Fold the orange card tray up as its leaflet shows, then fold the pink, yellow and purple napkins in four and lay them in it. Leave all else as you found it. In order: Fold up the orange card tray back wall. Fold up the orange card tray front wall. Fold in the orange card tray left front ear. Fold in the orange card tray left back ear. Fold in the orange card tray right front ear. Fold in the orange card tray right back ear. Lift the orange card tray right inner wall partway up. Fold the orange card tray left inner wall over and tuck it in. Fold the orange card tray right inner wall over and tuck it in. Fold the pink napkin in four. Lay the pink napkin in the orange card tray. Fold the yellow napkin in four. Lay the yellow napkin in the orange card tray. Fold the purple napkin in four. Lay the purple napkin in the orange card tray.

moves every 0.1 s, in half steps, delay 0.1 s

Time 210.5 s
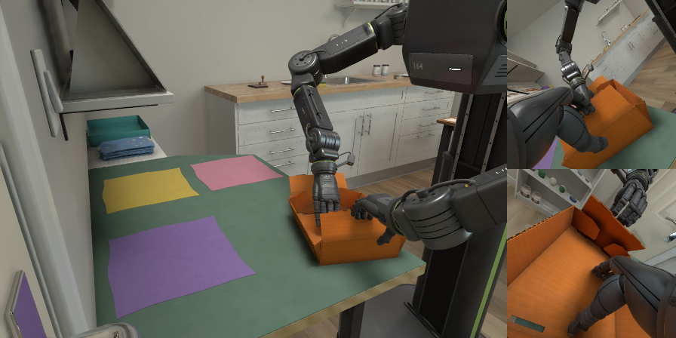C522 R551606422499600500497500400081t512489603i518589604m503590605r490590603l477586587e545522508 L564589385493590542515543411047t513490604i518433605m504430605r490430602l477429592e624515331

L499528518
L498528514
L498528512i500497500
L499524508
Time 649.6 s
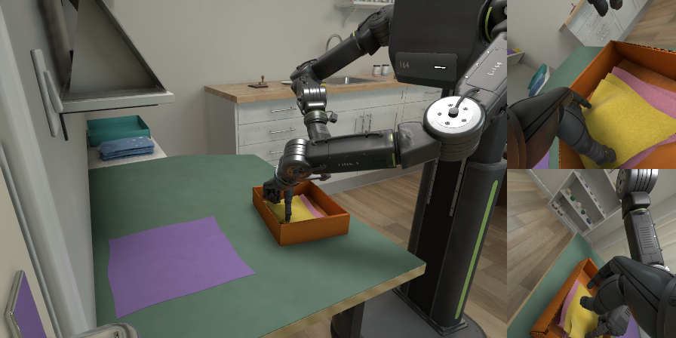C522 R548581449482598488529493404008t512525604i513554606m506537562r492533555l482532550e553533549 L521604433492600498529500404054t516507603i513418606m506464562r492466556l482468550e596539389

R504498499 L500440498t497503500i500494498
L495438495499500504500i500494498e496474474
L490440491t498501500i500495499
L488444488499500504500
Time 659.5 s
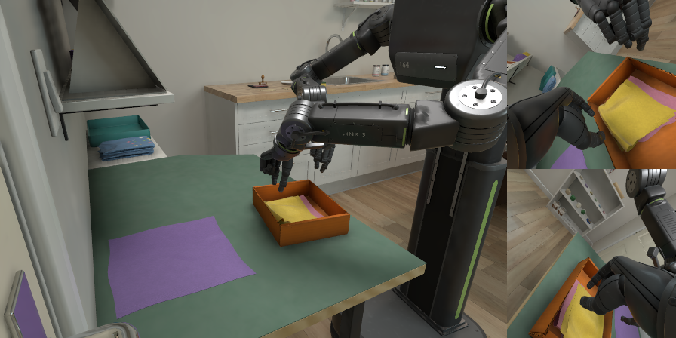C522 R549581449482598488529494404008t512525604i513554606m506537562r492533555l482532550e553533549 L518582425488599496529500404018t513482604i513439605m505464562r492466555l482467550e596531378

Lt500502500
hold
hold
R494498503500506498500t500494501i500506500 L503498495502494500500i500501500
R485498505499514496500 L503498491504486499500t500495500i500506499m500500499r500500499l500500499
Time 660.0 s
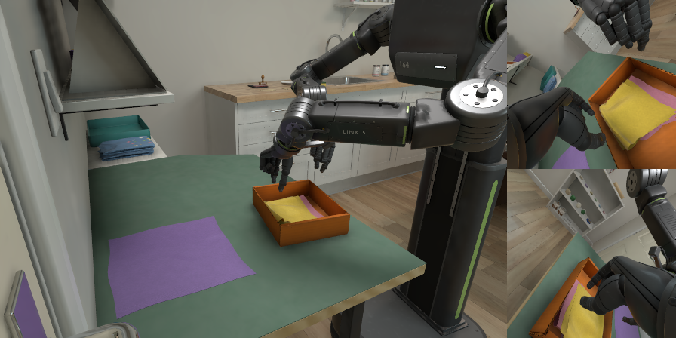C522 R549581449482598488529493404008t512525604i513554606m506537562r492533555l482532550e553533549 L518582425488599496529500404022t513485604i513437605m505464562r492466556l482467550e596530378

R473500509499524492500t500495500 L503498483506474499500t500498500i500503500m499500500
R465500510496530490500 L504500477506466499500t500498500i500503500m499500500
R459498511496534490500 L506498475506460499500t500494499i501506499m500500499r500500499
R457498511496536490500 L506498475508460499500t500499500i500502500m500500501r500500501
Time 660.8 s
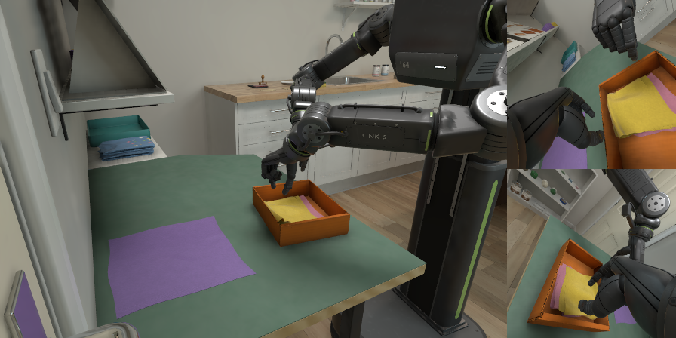C522 R536581452489599491492490401016t512519604i513559606m506537562r492533555l482532550e556534552 L519582417492600499564505424016t513481604i513441605m505464563r492466556l482467550e604532372

R457498511496538490500 L506498475506458499500e522502484
R457500511496538490500 L506498475506460499500
R457502509498536490500 L504500475508460499500
R457502507499536492500 L504502475508460499500
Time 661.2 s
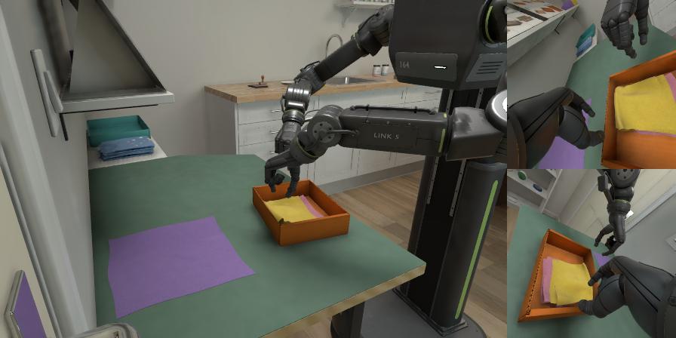C522 R528581455494599491469489406016t512519604i513559606m506537562r492533555l482532550e557535553 L519582413493600501581506442016t513481604i513441605m505464563r492466556l482467550e608533369

R460504503499538494500 L505502479506458499500
R462504500498540498500 L505504481502458500500
R463506498498540500500 L505504481500458502500
R463506498500538502500 L505506483500458502500
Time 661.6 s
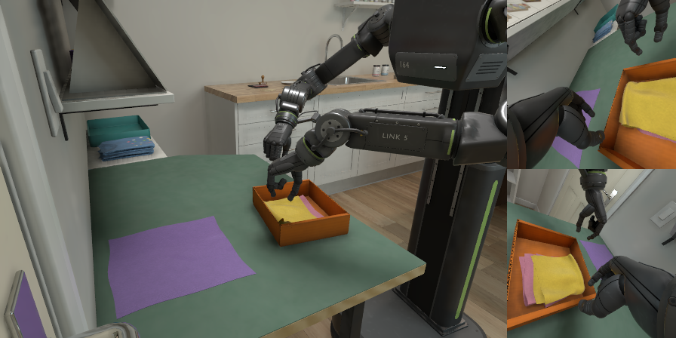C522 R521582455495599491448490415016t512519604i513559606m506537562r492533555l482532550e559538551 L519582409493600503593507464016t513481604i513441605m505464563r492466556l482467550e612535368

R463508496500538502500 L503506483500458502500
R463508494500538502500e501520467 L504508485500458502500
R463510494500540500500 L504508485498458502500
R463508494500540502500 L504508485498458502500
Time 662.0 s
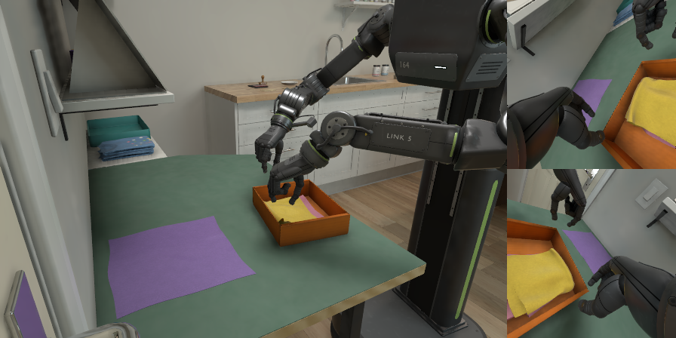C522 R514583455493599492430490429016t512519604i513559606m506537562r492533555l482532550e560542546 L520584406492600502599508489016t513481604i513441605m505464563r492466556l482467550e614539370

R464508492500540502500 L504508485498460502500
R464508492500538502500 L504508485498460502500
R464508494500538502500 L504508485498458502500
R464508494500538500500 L504506485498458502500
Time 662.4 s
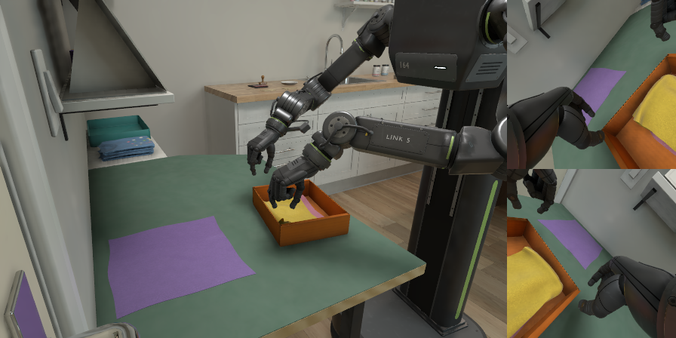C522 R507585453492599494415490448016t512519604i513560606m506537562r492533555l482532550e560545539 L520585403491600499599510513016t513481604i513441605m505464563r492466556l482467550e616544374

R471508495500532500500 L504506489500464502500
R477506496502526502500 L503504491500474502500
R488502498 L503504495500484502500
hold
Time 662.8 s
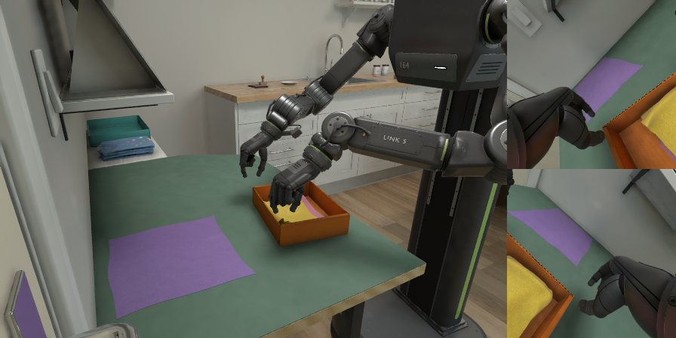C522 R502586453491599496407490464016t512519604i513560606m506537562r492533555l482532550e560548532 L520586401490599497594510533016t513481604i513441605m505464563r492466556l482467550e616547378

R500498500500502500500 L502498500498498500500
hold
hold
hold
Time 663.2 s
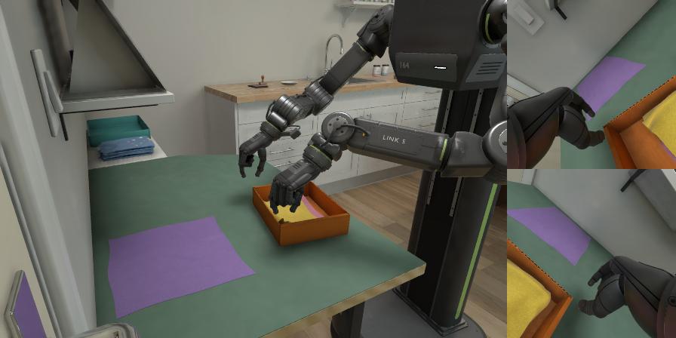C522 R501586453491599496407490466016t512519604i513560606m506537562r492533555l482532550e560548531 L520586401490599496593511534016t513481604i513441605m505464563r492466556l482467550e616547378

hold
R500498502
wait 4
B506500501
B517500504
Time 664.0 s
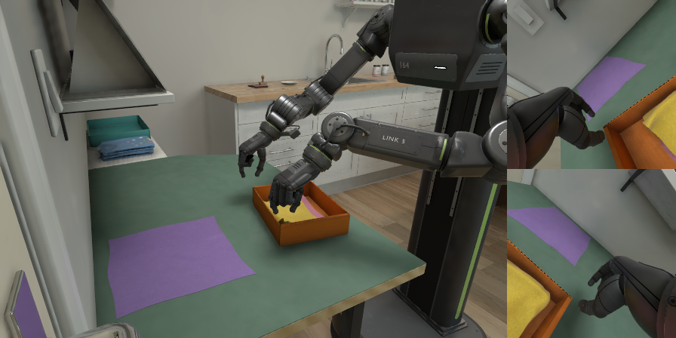C522 R501586453491599496407490466016t512519604i513560606m506537562r492533555l482532550e560548531 L520586401490599496593511534016t513481604i513441605m505464563r492466556l482467550e616547378

B528501507
R493506497 B537501509
B545501510
B550501511
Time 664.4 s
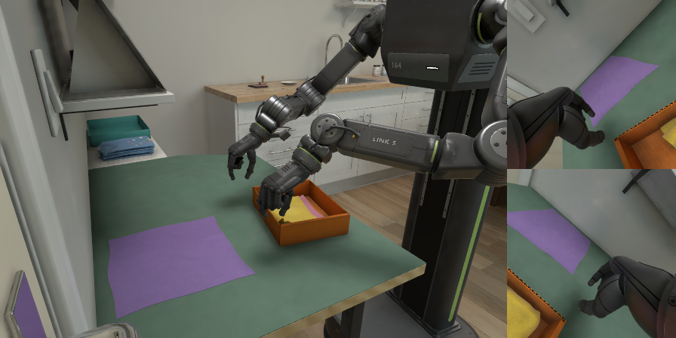C522 R492586446491599496407490464016t512519604i513560606m506537562r492533555l482532550e549548525 L512586395490599496593511536016t513481604i513441605m505464563r492466556l482467550e607547374

B550502512
L504498501 B548502512
B543501510
B535501508
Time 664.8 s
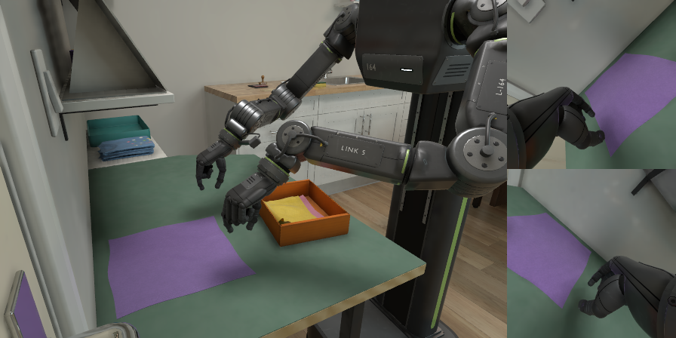C522 R473587433491599496408490461016t512519604i513560606m506537562r492533555l482532550e528548514 L495587382490599496591511539016t513481604i513441605m505464563r492466556l482467550e592547365

B525501506
B514500503
hold
hold
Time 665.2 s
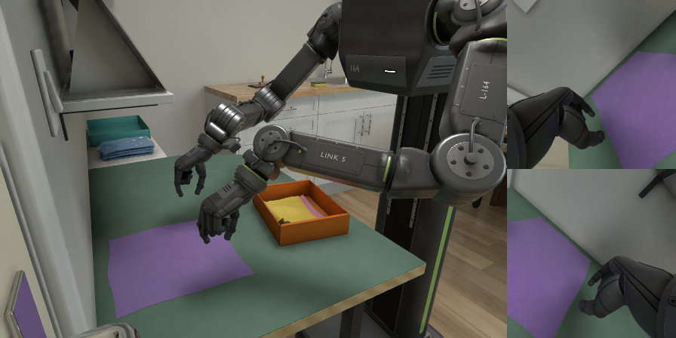C522 R463587425491600496409490459016t512519604i513560606m506537562r492533555l482532550e517548508 L486587375490599496591511541016t513481604i513441605m505464563r492466556l482467550e583547359

hold
hold
hold
hold
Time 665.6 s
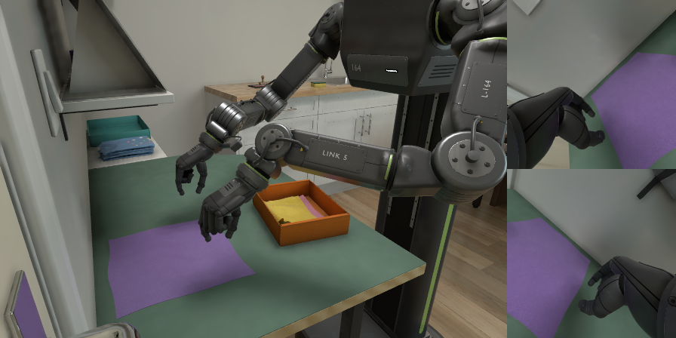C522 R464586426491599496409490459016t512519604i513560606m506537562r492533555l482532550e517548508 L486586375490599496591511541016t513481604i513441605m505464563r492466556l482467550e583547359

hold
hold
hold
hold
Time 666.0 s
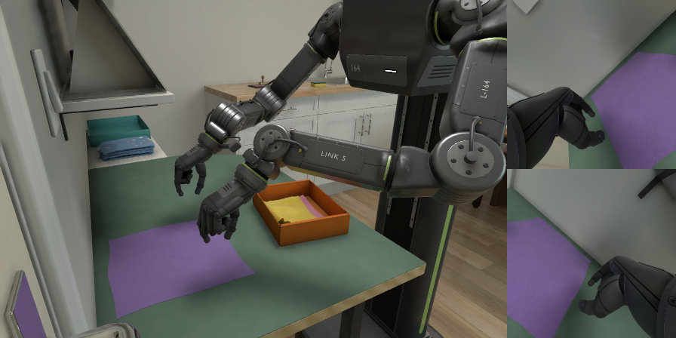C522 R463587426491599496409490459016t512519604i513560606m506537562r492533555l482532550e517548508 L486586375490599496591511541016t513481604i513441605m505464563r492466556l482467550e583547359

hold
R493504497t500497500i500503500 L495504497t500503500i500497500
R487512492502500498500 L489512494502500498500
R475522486501498496500 L478522488503498495500
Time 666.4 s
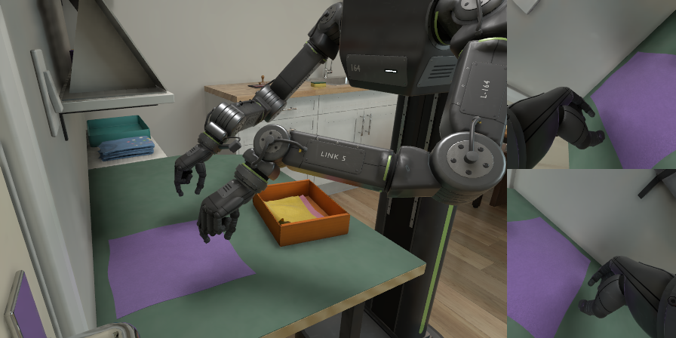C522 R463587426491599496409490459017t512519604i513560606m506537562r492533555l482532550e517548508 L486587375490599496591511541017t513481604i513440605m505464563r492466556l482467550e583547360

R466530481503498493500 L469530483503498493500
R460534480503496493500 L462536480503498493500
R458534479503498493500 L462536478503498493500
R460534480503498495500 L464538480503498493500
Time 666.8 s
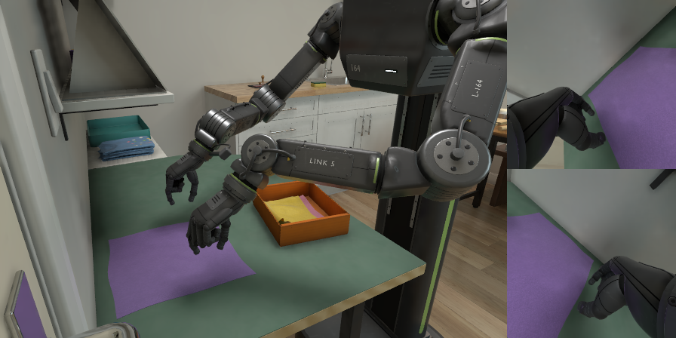C522 R458592423495600497409494458021t512516604i513562606m506537562r492533555l482532550e515547502 L481592372494600497591507542020t513484604i513438605m505464563r492466556l482467550e578547362

R462536480503498495500 L466538481503496493500
R469544485503498495500 L473544486503498493500
R476546488 L480546489
R485542492502500498500 L487542494502500498500
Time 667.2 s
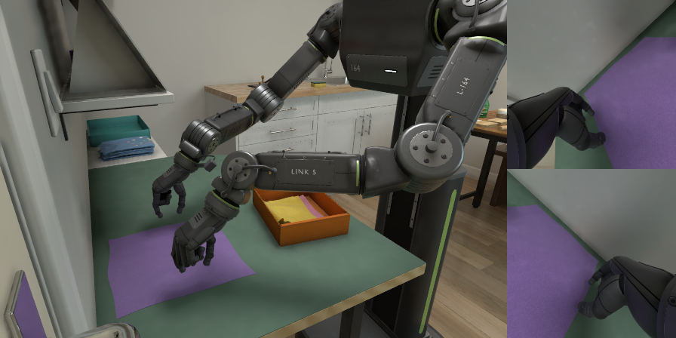C522 R451599419499600499410498457021t512516604i513562606m506537562r492533555l482532550e513545493 L474599369498600499590502543020t513484604i513438605m505464563r492466556l482467550e571545366

R491534495 L493532497
R496520499 L498518498
L500508500500500500500
hold
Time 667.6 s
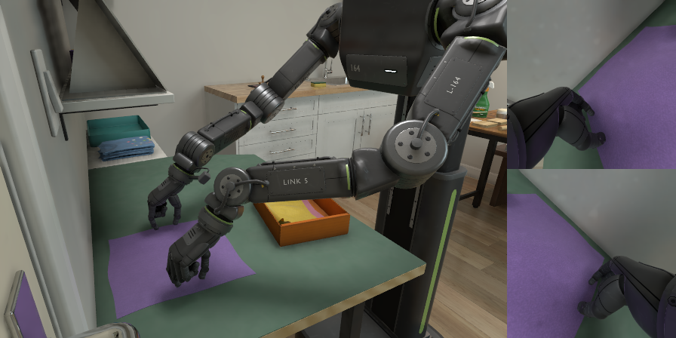C522 R448605418500600500410500457021t512516604i513562606m506537562r492533555l482532550e513544488 L473605368500600500590500543020t513484604i513438605m505464563r492466556l482467550e568545370

hold
hold
R502502500 L502502502
R502506500 L502508502
R502506500 L502512502
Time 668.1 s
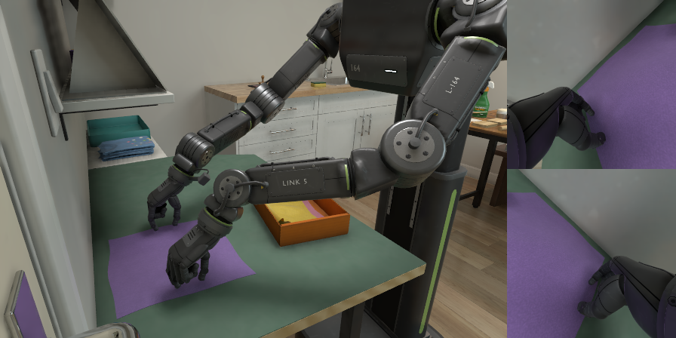C522 R448606418500600500410500457021t512516604i513562606m506537562r492533555l482532550e513544488 L472606368500600500590500543020t513484604i513438605m505464563r492466556l482467550e567545370

R502504502 L502510500
R502502502 L502508500
R502502502 L504506501
Li499499500
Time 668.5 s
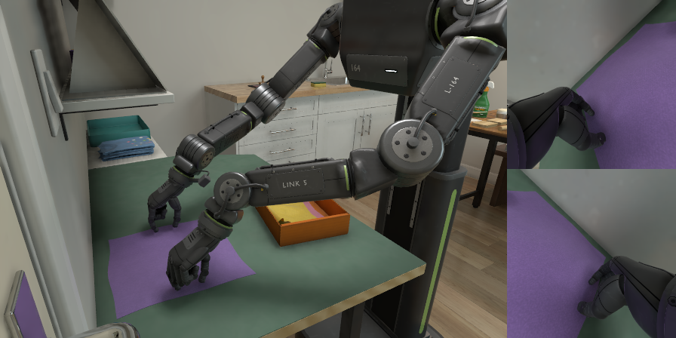C522 R448607418500600500410500457021t512516604i513563606m506537562r492533555l482532550e513544487 L472607368499600500590500543020t513484604i513438605m505464563r492466556l482467550e567545371

R502504500 L502504500t500500501
L502504500
R502504502i500499499
Rt501500500
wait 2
Ri500500501
R500502500502500498500t501503500i500498500 L502504500500500498500
Rt501507499i501493499m500500498r500501498l501501499
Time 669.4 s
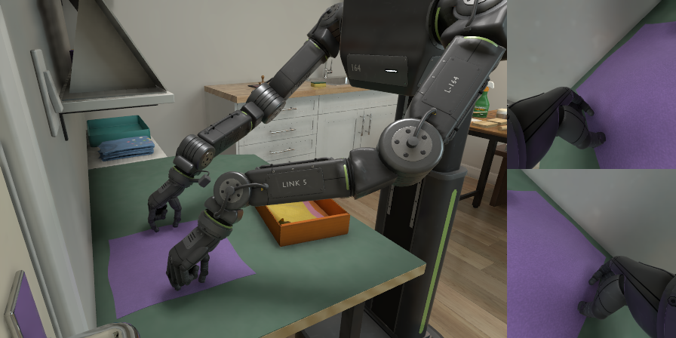C522 R448607418500600500410500457020t512517604i513562605m506537562r492533555l482532550e513544487 L472607368500600500590500543020t512483605i512437605m505464563r492466556l482467550e567545371

Rt501511498i501489498m500500497r500500497l501501498
R502504502t501507499i501492499 Lt500501500
Rt500503500i500497500m500500497r500500498l500500498 L504506501i500500501
Rt500499501m500500497r500500498l500500498
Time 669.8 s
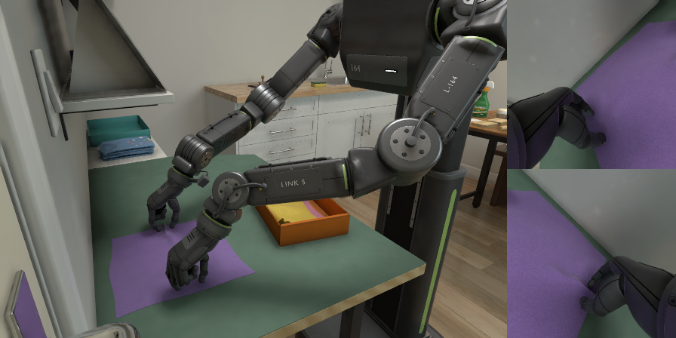C522 R448607418501600500410501457008t513525603i513555604m506537560r492534553l482533548e513544486 L472607368501600500590499543020t513484605i512438605m505464562r492466556l482467550e566544371

Ri500501501
Rt500498501m500500499r499501499
Rm500500501r499501500 L504506499502500498500
Rm500500502r500500501l500500501
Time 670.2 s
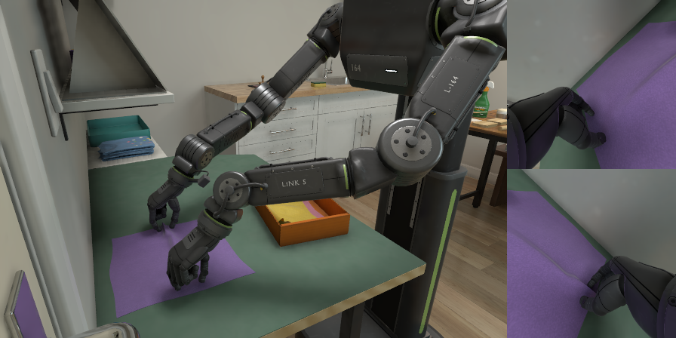C522 R448607418501600500410501457009t513525604i513555605m506537557r492534551l482533546e513544486 L472607368500600500590500543020t513484605i512438606m505464562r492466556l482467550e566545371

Rr500500502l500500502
Rm500500502 Lt500500499
Rr500500502 Li500499500
Rm500500502l500500501
L504504501500500500500i501499499
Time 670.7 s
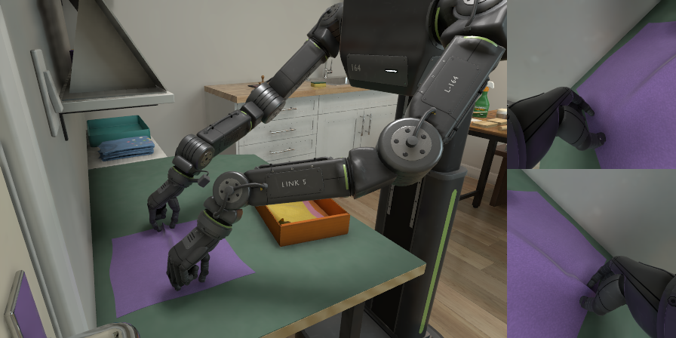C522 R448607418501600500410501457009t513524604i513555605m506537560r492534553l482533548e513544486 L472607368501600501590499543020t513484604i513438606m505464562r492466556l482467550e566544371

Lt500500501
L502504502
Rt499498500
Rr500500501 Lt500495499i500505500m500500499r500500499l500500499
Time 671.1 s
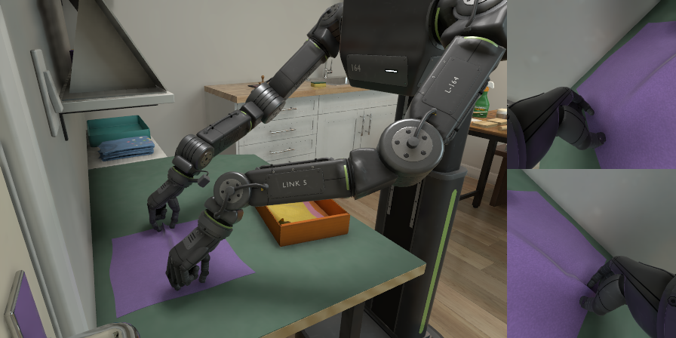C522 R448607418501600500410501457009t513524604i513555605m506537561r492534554l482533549e513544486 L472607368500600500590500543021t512484605i513437605m505464562r492466556l482467550e567545371

Rl501500501 Lt501490498i500510499m500500497r500500497l501500498
Ri499501501 Lt501489498i500510499
Lt501493499m500500497l501500498
Lt500498500i500504500m500500497r500500498l501500498
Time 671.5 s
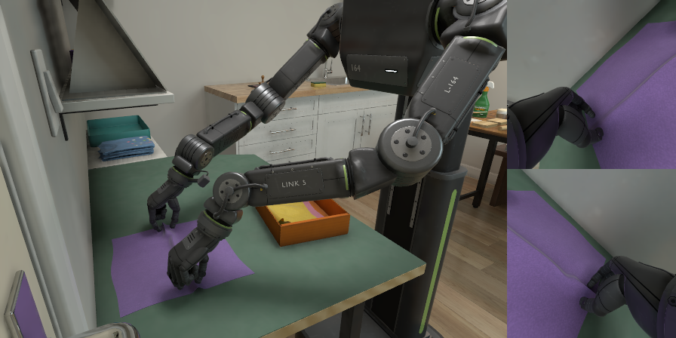C522 R448607418501600500410501457010t513523604i513555605m506537561r492534555l482533549e513544486 L472607368500600500590499543009t513475603i513444604m505464560r492466553l483467549e566545371

Lt500501501i500501500r500500498l500500498
Rt500502500i500499500 Lt500500501i500502500m500499498
Rt501507499i501495499r500500499l500500499 L504504501t500494499i501507499r500499498l500499499
Rt501511498i501491497m500500497r500500497l500500498 Lt500491498i501510498m500500498l500499498
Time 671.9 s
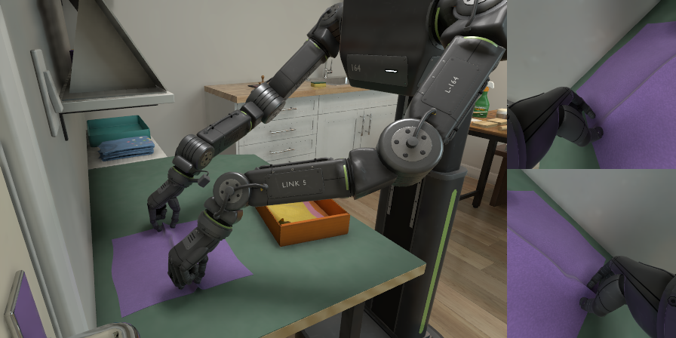C522 R448607418500600500410501457010t513523604i513554605m506537561r492534555l482533550e513544486 L472607368500600500590500543008t513475604i513444605m505463557r492467551l482467546e566545371

R503502504t501511498i502489497 Li501511497m500500498r500500498
R503502504t500508498l500500498 Lt500493498m500500498r500500498l500500498
Rm500500497r500500498l501500498 L502504500i501506498m500499498l500499498
R500502502t500505499i500496499r500500498 Lt500495499r499499498
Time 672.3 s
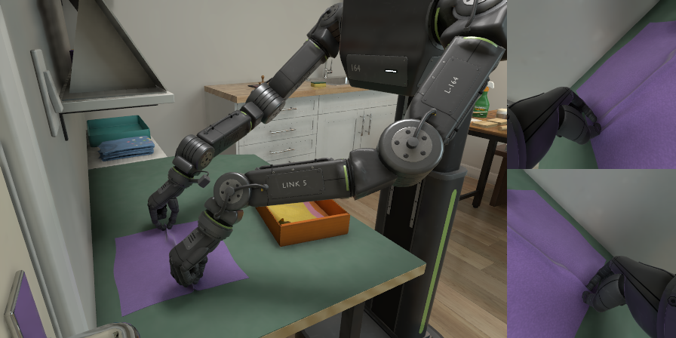C522 R448607418501600501410501457000t514533602i514546603m506537558r492534552l482533547e513544486 L473607368500600501590499543000t513469602i514452603m505463554r492466549l482466544e567545371

R500502500m500500497r500500498l500500498
Ri500495499r500500498l500500498 Ll500499499
Rt500506498m500500498r500500498 Lt500494498i501505499r500499499
Ri501494498m500501498r500500498l500501498 Lm500500499
Rt500507498r500501498 Lr500499499
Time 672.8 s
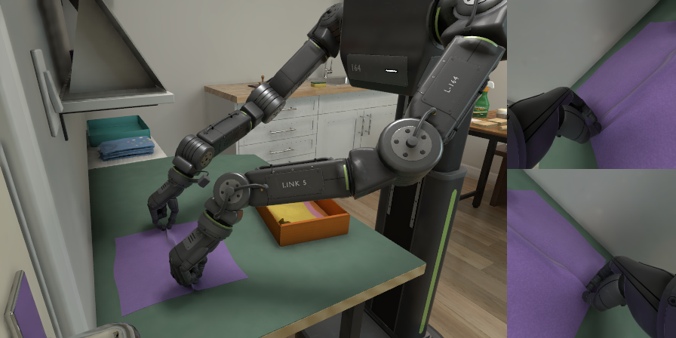C522 R448607418501600501410501457000t513533603i514545604m506537554r492534549l482533544e513543486 L472607368501600501590499543000t514468603i514453603m505463553r491465547l482465543e566545371

Lt499494498
Rl500501499 Lr500499500
Ri501494498r499501499
hold
Li500505498
Rt500508498i501493498r500501500
R502500502 L504500501t499496499
R502496502 L504494501i501505499
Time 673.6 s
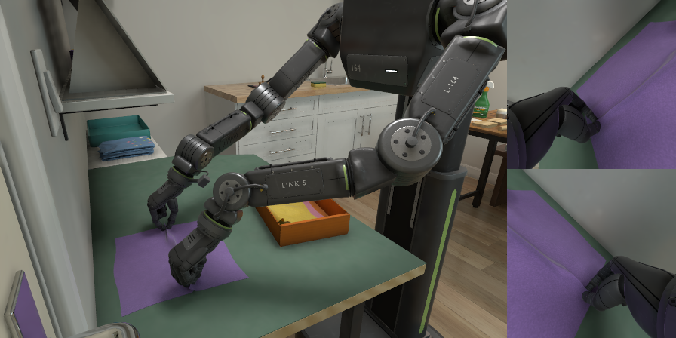C522 R448607418501600501410501457000t513533603i514545604m506538553r491536547l482535543e513543486 L472607368500600501590499543000t515466602i514454603m505463552r492464547l482465542e566545371

R502492502t500509497i501492497 L504490499
R502488502 L502486500
R502484502t501510497 L504484499498500500500t499495499i501506498
R503482504498500502500 L504482501
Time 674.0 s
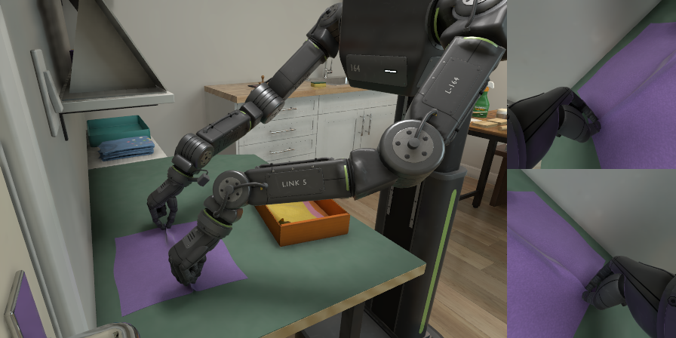C522 R448606418501600501410501457000t513533604i514545604m506538553r492536547l482535543e513544487 L472606368501600501590499543000t514466602i514454604m505463552r492464547l482465542e567545370

R505476503497500505500 L504478501496500503500
R505470503497500505500t501510496i502491496 L505470503497500507500t500494498i501507498
R505466503497500507500 L505466503497500509500
R507464503495500507500 L507462503497500509500
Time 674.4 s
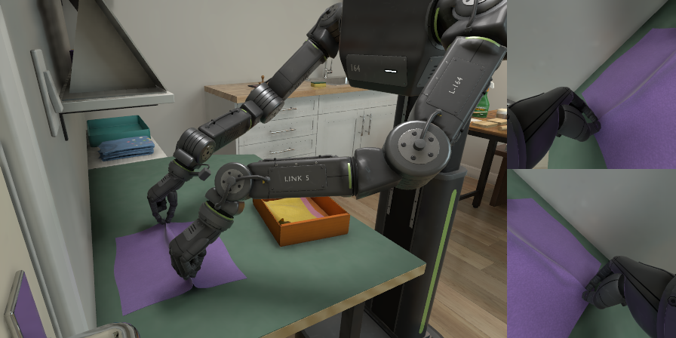C522 R448602418499600499410498457000t513534604i514546604m506538553r492536547l482535543e513544490 L473602368498600499590502543000t514466603i514454604m505463552r492464547l482465542e568545369

R511460504494500511500i501490497 L511460504495500509500t499493497i501508497
R513458506494500513500 L513458506494500513500
R515456508492500515500 L515458508492500515500
R515460508492500513500 L515460508492500515500
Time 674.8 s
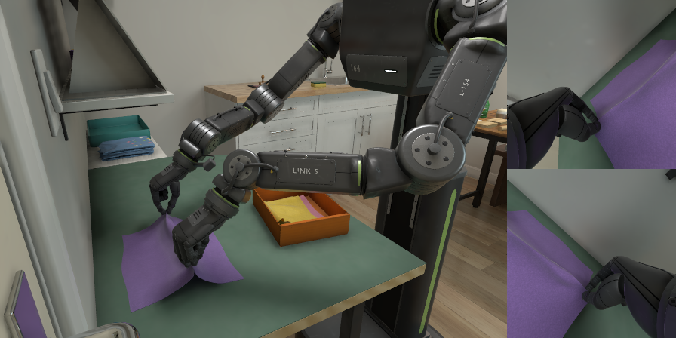C522 R449595419492600496410491457000t513533604i514545605m506538553r492536547l482535543e514545494 L474595368492600496590509543000t514466603i514455604m505463552r492464547l482465542e572546366

R513470506493498509500 L513472506
L507484503
hold
hold
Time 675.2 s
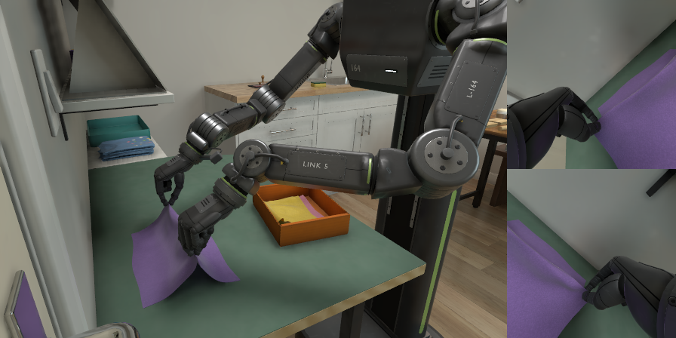C522 R451591420487599493411485457000t513533604i514545605m506538553r492536547l482535543e515547499 L475591369486599493589515543000t514466603i514455604m505463552r492464547l482465542e576547364

hold
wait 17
Ri502490496
hold
hold
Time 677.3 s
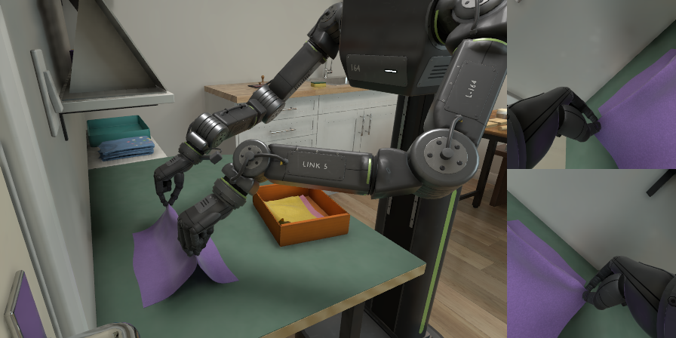C522 R451591420487599493411485457000t513533604i514545605m506538553r492536547l482535543e515547499 L475591369487599493589515543000t514466603i514455604m505463552r492464547l482465542e576547364

hold
hold
hold
hold
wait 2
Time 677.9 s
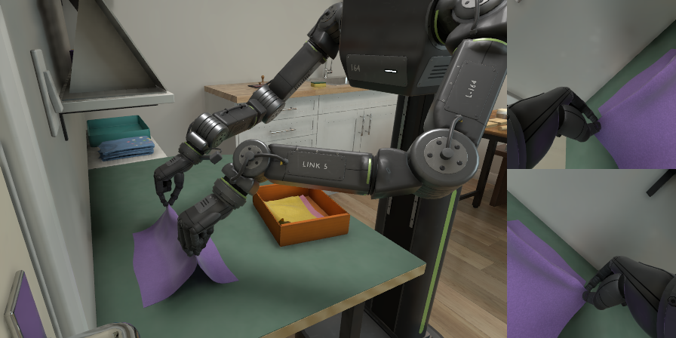C522 R451591420487599493411485457000t513534604i514545605m506538553r492536547l482535543e515547499 L475591369487599493589515543000t514466603i514455604m505463552r492464547l482465542e576547364

hold
hold
hold
hold
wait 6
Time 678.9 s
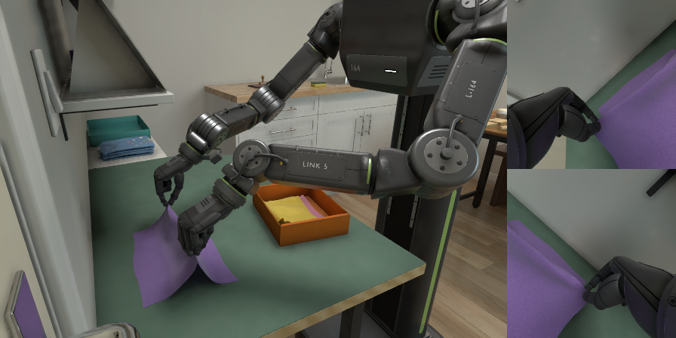C522 R451591420487599493411485457000t512534604i514545605m506538553r492536547l482535543e515547499 L475591369487599493589515543000t514466603i514455604m505463552r492464547l482465542e576547364

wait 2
R507488503499502504500 L509488503497500505500
R513476506497502509500 L515476508495500509500
R524458512494502515500 L524460512494500513500
R533448517493500517500 L531446515493500517500e535504482
R540444520491500518500 L539442518491500518500e539504479
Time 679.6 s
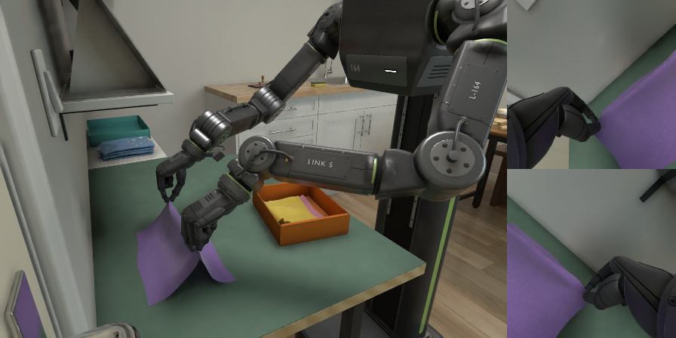C522 R452587420483598492411481458000t512534604i514545605m506538553r492536547l482535543e516548502 L477587370482598491588520542000t514466603i514455604m505463552r492464547l482465542e579548363

R544446521493500517500 L546444521491500518500
R548448522492500515500e514506544 L551450524492500515500
R553452524494500513500 L553454524494500513500
R557462527495500509500 L555460527496500511500
